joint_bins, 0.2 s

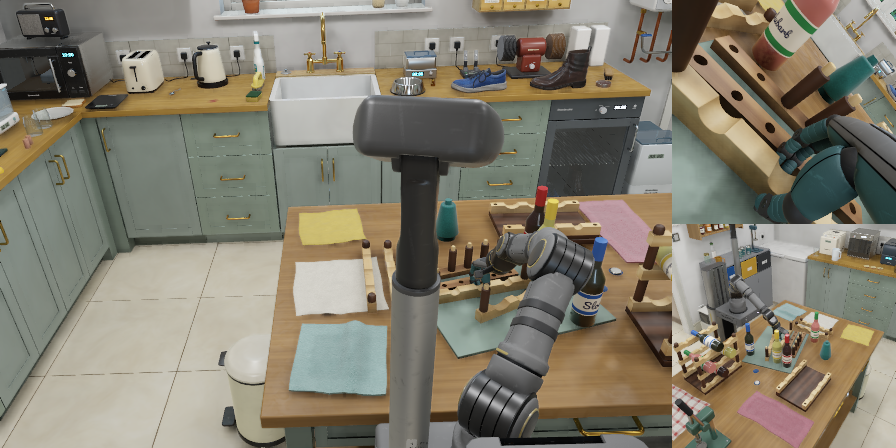R joints 43 46 35 87 -6 21 -32, 598 -110 28, 0 0 -100, 98 22 0, 28, tips 13 19 104, 20 59 105, 6 59 105. Torso joints 579. Base. Camera -539 232 908, 86 2 -51, 0 -100 -4

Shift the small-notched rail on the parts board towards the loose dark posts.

128 128 128 128 128 128 128 59 128 129 128 128 125 128 128 126 128 128 128 128 128
